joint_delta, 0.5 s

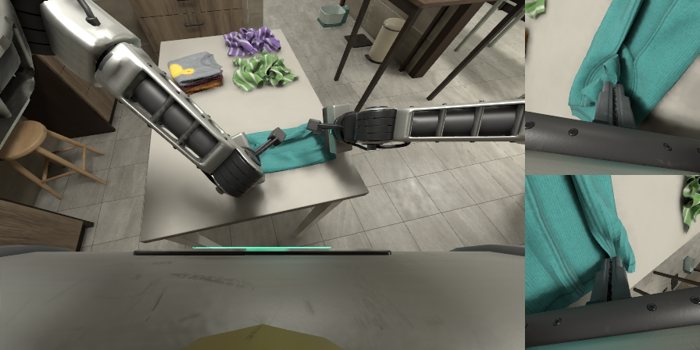R joints 83 55 -113 121 -154 49 -8, 469 -166 866, 63 21 -75, 73 16 66, 2. L joints 99 7 -128 128 -141 83 71, 373 39 878, 67 1 -74, -67 -42 -61, 3. Torso joints 415. Base. Head 0 62. Camera 104 0 1269, 47 0 -88, 0 -100 0

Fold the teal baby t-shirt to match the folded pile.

R495503501501486496502498 L496492497496496509513497 B500500500
